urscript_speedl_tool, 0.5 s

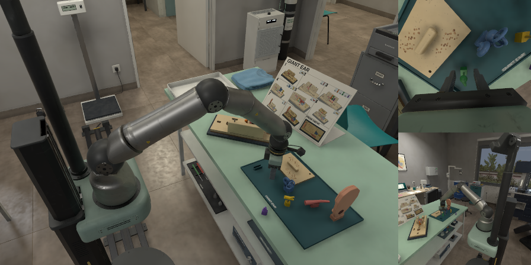R 286 882 819, 0 100 0, -29 0 -96, 43. Base. Camera 920, -1 63 78, 100 2 0

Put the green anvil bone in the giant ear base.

speedl(in_tool([0.000, 0.000, 0.012, 0.00, 0.00, 0.00]), a=5)
rq_move(156)
set_base([0.000, 0.000, 0.000])
